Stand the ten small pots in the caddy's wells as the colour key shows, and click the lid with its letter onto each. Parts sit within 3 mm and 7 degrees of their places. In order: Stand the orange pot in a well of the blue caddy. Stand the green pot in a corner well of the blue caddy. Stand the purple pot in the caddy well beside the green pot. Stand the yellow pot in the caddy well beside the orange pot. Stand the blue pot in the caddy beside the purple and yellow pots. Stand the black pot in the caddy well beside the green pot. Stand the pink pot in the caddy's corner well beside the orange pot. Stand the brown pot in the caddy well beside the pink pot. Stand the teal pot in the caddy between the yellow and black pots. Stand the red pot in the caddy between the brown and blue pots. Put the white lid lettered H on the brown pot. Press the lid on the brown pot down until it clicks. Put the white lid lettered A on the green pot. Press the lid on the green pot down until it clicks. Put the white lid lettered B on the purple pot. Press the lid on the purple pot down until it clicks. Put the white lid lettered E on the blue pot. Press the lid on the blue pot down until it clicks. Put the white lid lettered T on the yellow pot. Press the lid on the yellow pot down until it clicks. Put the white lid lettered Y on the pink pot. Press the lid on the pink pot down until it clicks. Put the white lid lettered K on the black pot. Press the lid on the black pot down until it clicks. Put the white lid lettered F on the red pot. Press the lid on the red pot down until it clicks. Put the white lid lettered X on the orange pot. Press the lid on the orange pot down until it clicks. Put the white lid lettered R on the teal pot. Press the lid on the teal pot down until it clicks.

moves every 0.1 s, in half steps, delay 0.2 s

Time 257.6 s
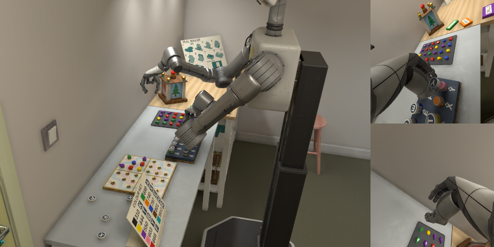C528 R462687686500600500402500518039t514523634i525578635m507578636r489544571e563671709 L522727662500600500550500413023t515469634i526430635m507430635r489453560e516676553

L504522498t498484496
L502516498t499492498i499504499m500504499
L500512498t500500499i500500501m500501500
L502508498t500501500i500499500m500499500e496498502
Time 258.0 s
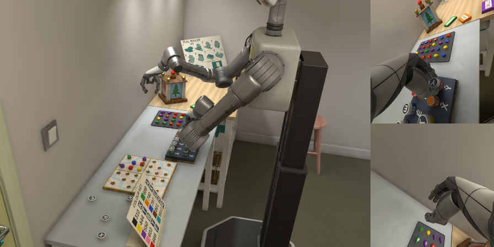C528 R462687686499600500402500518039t514523634i525578635m507578636r489544571e563671709 L523733662500600500550500413023t515470634i526430635m507430635r489453560e519678553

hold
Li500499499m500499500
Lt500501500i500498500m500499500
Lt499505500i500494500m500494500
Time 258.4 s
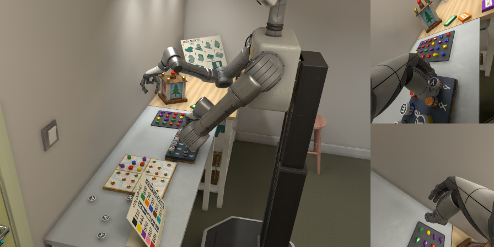C528 R462687686499600500402500518039t514523634i525578635m507578636r489544571e563672709 L523735662500600500550500413027t515472634i526429636m507428636r489453560e519679553

L500496498t499507500i500493500m500493500r500502505
L500490498t499504500i500495500
L502484498m500498500r500501506
L500474502502500502500r500501506
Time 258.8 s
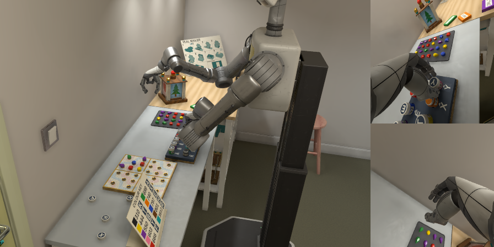C528 R462687686499600500402499518039t514523634i525578635m507578636r489544571e563672709 L522735662500600500550500413038t514477634i526422635m507422636r489455563e519678553

L496468508504500502500
L491476516506500504500r500501503
L487488525508500506500
L489500523508500506500
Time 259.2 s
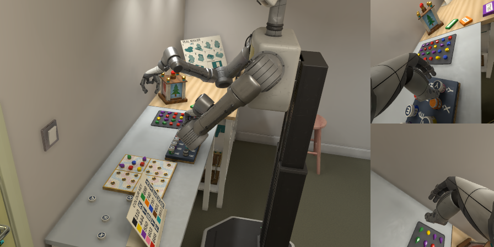C528 R462687686499600500402499518039t514523634i525578635m507578636r489544571e563672709 L522730663499600502550502413040t514477634i526422635m507421636r489456570e518678553

L493508514508502504500
L496516506
L500520500502500502500
L502522496
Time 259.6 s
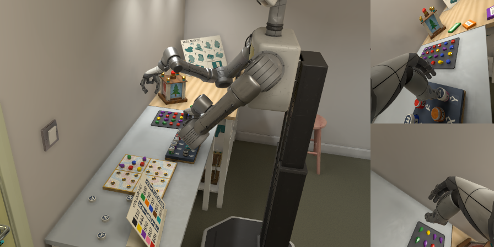C528 R462687686500600500402500518039t514523634i525578635m507578636r489544571e563672709 L519730668496600507549507413040t514477634i526422635m507421636r489456571e519678555

L500528494
L500528494
L498528496
hold
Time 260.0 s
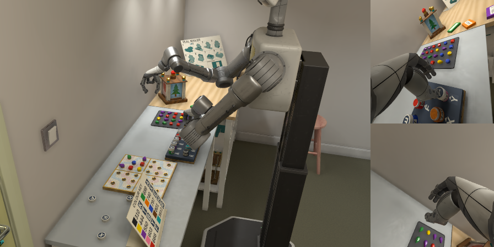C528 R462687686499600500402499518039t514523634i525578635m507578636r489544571e563671709 L519731668496600507549508413038t514476633i526422635m507421636r489456571e520678556

hold
L500514496e502504492
L498500494t499502502
L496486490t499503502
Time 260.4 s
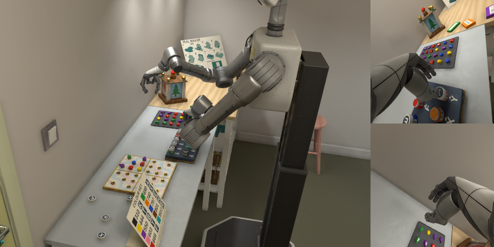C528 R462687686499600500402499518039t514523634i525578635m507578636r489544571e563672709 L519732668497600506549507413038t514476633i526422635m507421636r489456571e520678556

L491476478504498502500
L480474449502494502500
L466480419500490502500t500499499e479496429
L458490406500480500500e486500421
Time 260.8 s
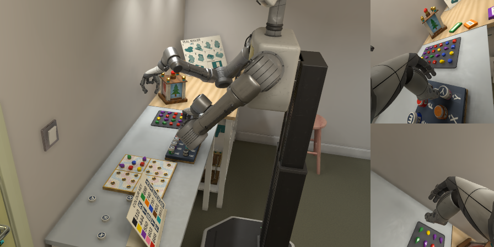C528 R462687687500600500402500518039t514523634i525578635m507578636r489544571e563672709 L517728665496600507550508414041t514478635i526421635m507421636r489456571e518677553

L456498402498472498500
L456504402496466500500
L456504404496462500500e517512435
L456504406496460500500e515508439
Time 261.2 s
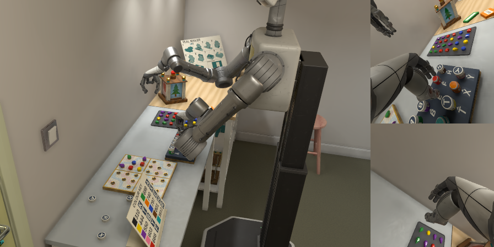C528 R462687686499600500402500518039t514523634i525578635m507578636r489544571e563672709 L508727645495600506563507423039t514477634i526421635m507421636r489456571e516678537

L456504406494462500500e517506443
L456506404494462498500e520506447
L456504404496460498500e520504447
L456506404496460500500e518502451
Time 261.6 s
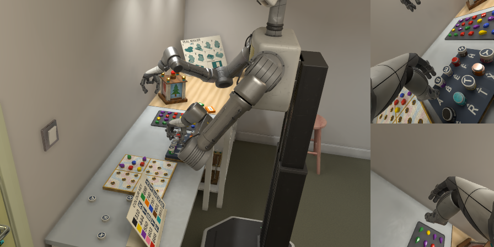C528 R462687686499600500402499518039t514523634i525578635m507578636r489544571e563672710 L498728625494600501582505444039t514477634i526421635m507421636r489456571e520681522

L456506404494462500500e518500455
L456504404494462500500e516498457
L456504406494460500500e516496461
L456504406496460500500e514496463
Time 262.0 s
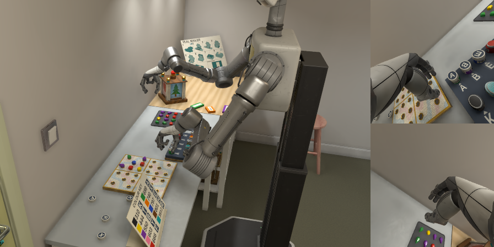C528 R462687686499600500402500518039t514523634i525578635m507578636r489544571e563672710 L490729607495600498594504466039t514477634i526421635m507421636r489456571e524681511

L456504404496460500500e512496465
L456506404494462498500e513496467
L456504406494462498500e509492472
L456504406494462500500e507492474
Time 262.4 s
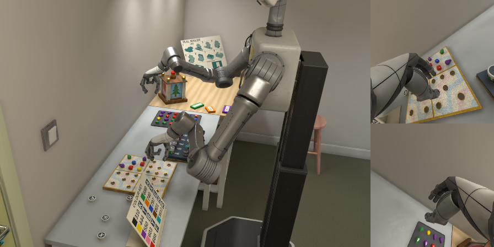C528 R462687686500600500402500518039t514523634i525578635m507578636r489544571e563672709 L479730584498600494600502498039t514477634i526421635m507421636r489456571e528680501

L456504406496462500500e507492478
L454504406496460500500e505492480
L456504406496462500500e501490482
L456506404494468500500e499488478
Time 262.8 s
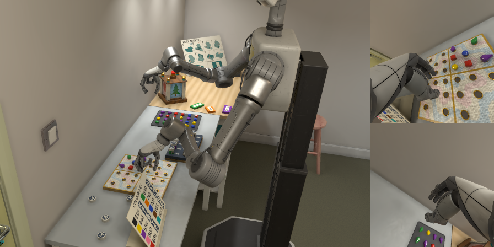C528 R462687686499600500402499518039t514523634i525578635m507578636r489544571e563672710 L469731563501600491597502526039t514477634i526421635m507421636r489456571e531678495

L456510404496472500500e499486476
L460512416498482500500e499484474
L469514433498492500500e499486478
L482510455498496502500e499490486
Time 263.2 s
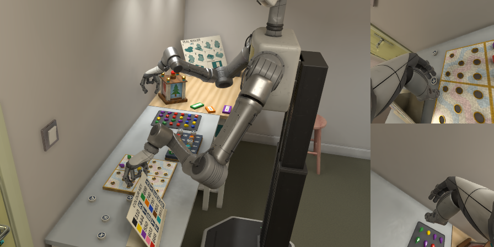C528 R462687686500600500402500518039t514523634i525578635m507578636r489544571e563672709 L459733543504599489588502548039t514477634i526421635m507421636r489456571e531676489

L491506476
L498504490
L500502496
hold
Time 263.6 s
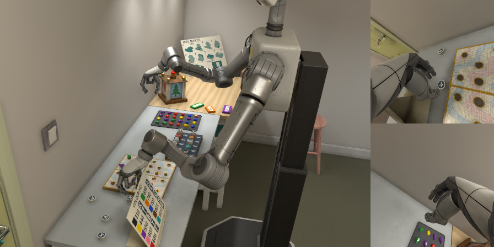C528 R462687686499600500402499518039t514523634i525578635m507578636r489544571e563671710 L455735535504599488587503550039t514477634i526421635m507421636r489456571e532673485

hold
L502498498
hold
L502498500
hold
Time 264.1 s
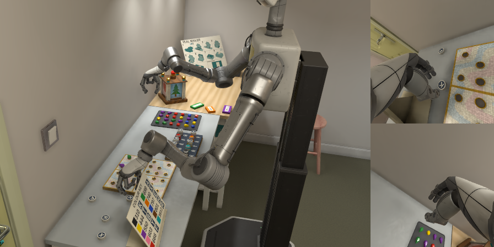C528 R462687686500600500402500518039t514523634i525578635m507578636r489544571e563672709 L455735534504599488587503550039t514477634i526421635m507421636r489456571e532673485

hold
hold
hold
L502498502
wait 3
L500516498
L496534498
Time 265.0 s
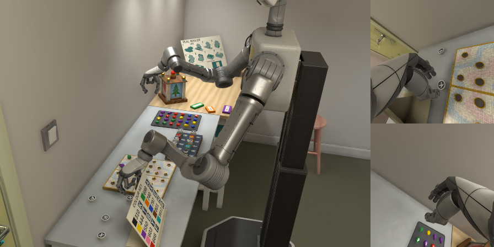C528 R462687686500600500402500518039t514523634i525578635m507578636r489544571e563672709 L455735534504599488587503550039t514477634i526421635m507421636r489456571e532673485

L498542498
L500538498t500498500i500502500m500503500
L502528500t501495500i500505500m500506500
L502516500i500505500
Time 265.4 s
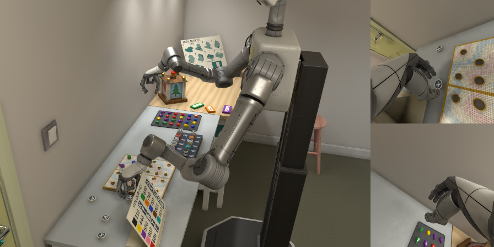C528 R462687686499600500402499518039t514523634i525578635m507578636r489544571e563672709 L454740534504599488587503550039t514477634i526421635m507421636r489456571e532675487

L502506500t501496500i500505500m500506500
Lt501496500i500505500m500506500
Li500506500m500506500
Lt500500499i500506500m500501500
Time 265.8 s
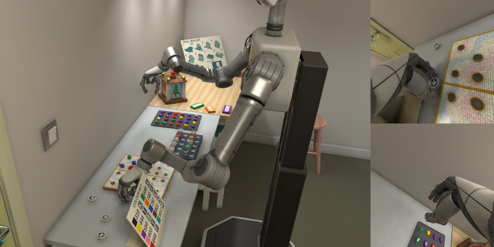C528 R462687686499600500402499518039t514523634i525578635m507578636r489544571e563672709 L454746534504599488587503550030t515473634i526426636m507427636r489456571e533676489

Lt500499500i499502500m500502499
Lt501491499i499503499m500505498
Lt502484497i499506498m500507497r500500497
Lt502480494i499509497m499509496
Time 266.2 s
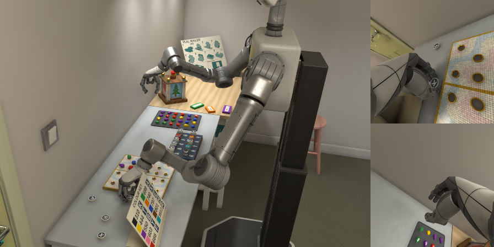C528 R462687686500600500402500518039t514523634i525578635m507578636r489544571e563672709 L454746534503599488587503550026t515473634i526431636m507431636r489456571e533676488

L502498500t502481494r500500497
L502486500t502482495i498510497m499510497r500500497
L502468502t501482495r500500497e490488490
L511446512500502500500t501482495r500500497
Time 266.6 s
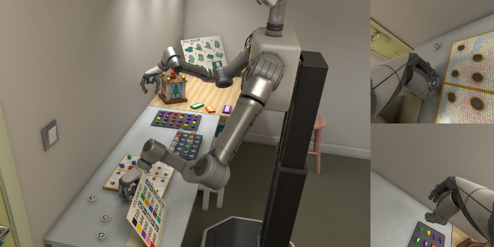C528 R462687686499600500402499518039t514523634i525578635m507578636r489544571e563672709 L454746534503599488587503550022t515470634i526431636m506432635r489456568e533676489

L521432525500506500500t501482495r500499497
L540440550500514500500t501482495r500499497
L553456570500522498500t501482495r500499497e496502508
L562472579500530498500t501482495r500499498e497504512
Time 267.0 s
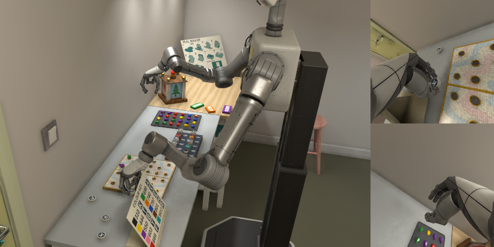C528 R462687686500600500402500518039t514523634i525578635m507578636r489544571e563672710 L455738536503599488587503549022t515470634i526431636m506433636r489456564e532674486

L562480583500534500500t501482495e497508514
L564484583500536500500t501482495r500498499e497510518
L562484581500536498500t501482495e495510520
L562484581500536498500t501482495e493510524
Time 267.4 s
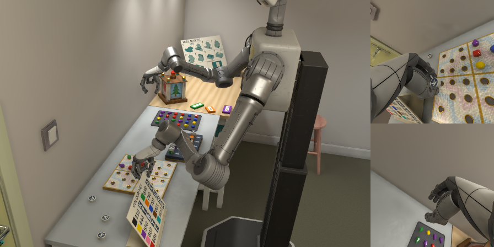C528 R462687686500600500402500518039t514523634i525578635m507578636r489544571e563672709 L466729551501599488595503532022t515470634i526431636m506433636r489455561e532675488

L564484583500536500500t500482495e491510528
L562484581502536500500t500482495e489510531
L562486581502536498500t500482495e487510533
L562486579502536498500t500482495e486510537
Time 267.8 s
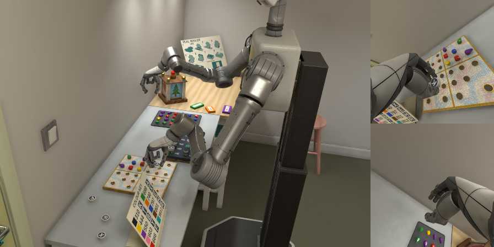C528 R462687686500600500402500518039t514523634i525578635m507578636r489544571e563671709 L481725571497599487600503502022t515470634i526431636m506433636r489453560e531678493

L564484581502536500500t500482495e486508541
L564486581500536500500t500482495e486508545
L562486581500534498500t500482495e484508551
L560490579502532498500t500482495e486510553
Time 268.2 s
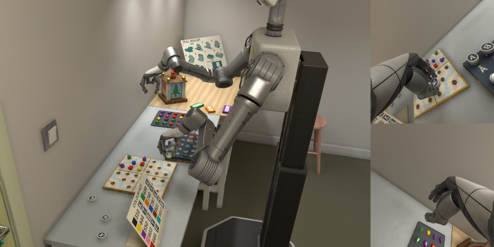C528 R462687686500600500402500518039t514523634i525578635m507578636r489544571e563672709 L494723589494599489597503475022t515470634i526431636m506433636r489453560e529680500

L557494576502528500500t500482495e490512554
L551500564502518500500t500482495e498514554
L542506550500508498500t499482495e504514548
L527508533t499482495
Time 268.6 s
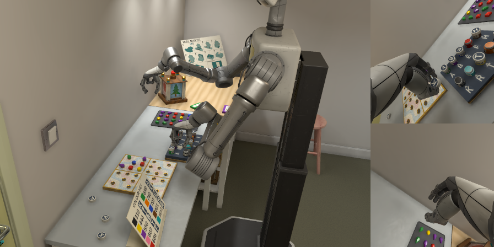C528 R462687686500600500402500518039t514523634i525578635m507578636r489544571e563672709 L505721604492599490589503455022t515470634i526431636m506433636r489453560e526683512

L515506517t499482495
L508504506502500500500t499482495
Lt499482495
L502500498t499482495
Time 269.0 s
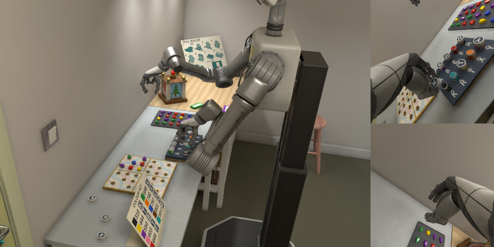C528 R462687686499600500402499518039t514523634i525578635m507578636r489544571e563671709 L513722615492599490587502450022t515470634i526431636m506433636r489453560e528685520

Lt499482495m501509496
Lt499482495
Lt499482495
Lt499482495
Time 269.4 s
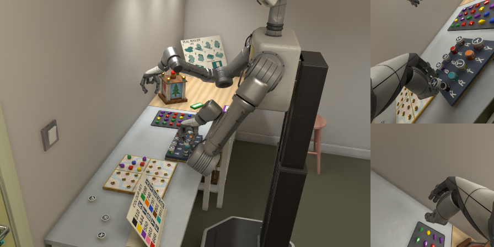C528 R462687686499600500402500518039t514523634i525578635m507578636r489544571e563671709 L513723615492599491587503450022t515471634i526431636m506433636r489453560e528685520

L502498498t499482495
Lt499482495
Lt499482495
L500508498t499482495
L496526500t499482495
L496538500t499482495
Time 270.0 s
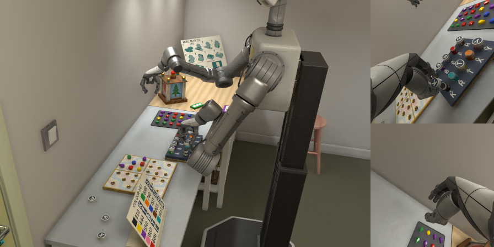C528 R462687686499600500402500518039t514523634i525578635m507578636r489544571e563671709 L513723615492599491587503450022t515471634i526431636m508433636r489453560e528685520

L498538498t499482495
L500532498t499482495
L502522498t499482495
L502516498t499491498i499505499m499504499e496498498
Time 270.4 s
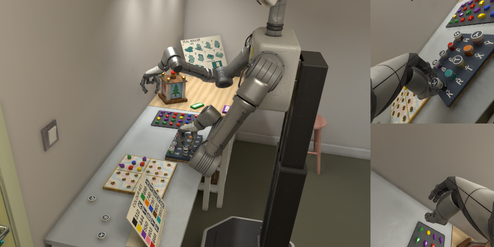C528 R462687686500600500402500518039t514523634i525578635m507578636r489544571e563671709 L512731615492599490587502450022t515471634i526431636m508433636r489453560e530686520

L502512498t500499500i500501500m500501500
L500508498t500501500i500499500m500499500
hold
L502500498500502500500i500499500m500499500
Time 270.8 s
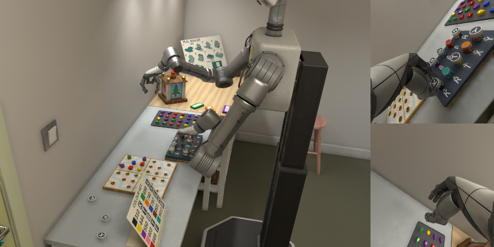C528 R462687686499600500402500518039t514523634i525578635m507578636r489544571e563672709 L512734615492599491587503450025t515472635i526431636m507432636r489453560e530687519

Lt500501500i500498500m500499500
Lt499504500i500494500m500494500
Lt499508499i500492499m500488499r500502505
L502492498t499505500i500494500m500491500
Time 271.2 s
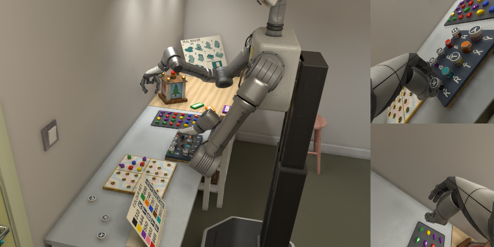C528 R462687686499600500402499518039t514523634i525578635m507578636r489544571e563672709 L512734615492599491586502449028t515474634i526429636m507430636r489453560e530686519

L500482498t500501500m500497500r500501506
L498476500502500500500t500498500r500501506
L492474504506500500500
L484478509512500499500r500501504
